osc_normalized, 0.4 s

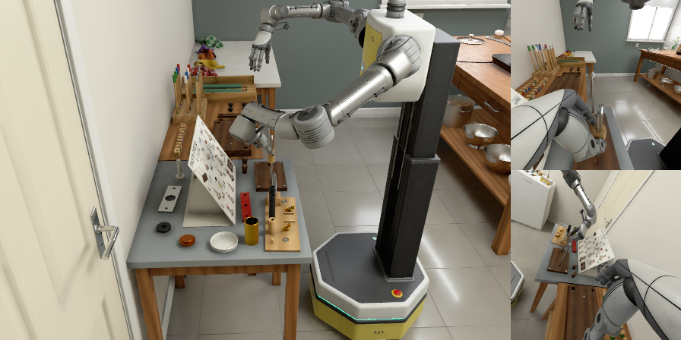R 503 -419 374, 0 0 -100, 50 87 0, 104, tips 9 -10 133, 25 112 135, 6 113 135, -11 113 131. L 494 56 173, -57 -10 -81, -17 98 0, 11, tips 15 -31 134, 16 -69 135, 7 -48 68, -11 -47 60. Base. Camera 600 1612 1007, -2 -86 -51, -100 3 0

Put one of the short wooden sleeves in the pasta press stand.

[0.000, 0.000, 0.000, 0.000, 0.000, 0.000, -1.00, 0.000, 0.000, 0.000, 0.000, 0.000, 0.000, 0.000, 0.000, 0.000, 0.000, 0.000, 0.000, -0.001, 0.003, -0.455, 0.000, 0.000, 0.000, 1.00, 0.000, 0.000, 0.000, 0.000, 0.000, 0.000, 0.000, 0.000, 0.000, 0.000, 0.000, 0.000, 0.000, 0.000, 0.000]
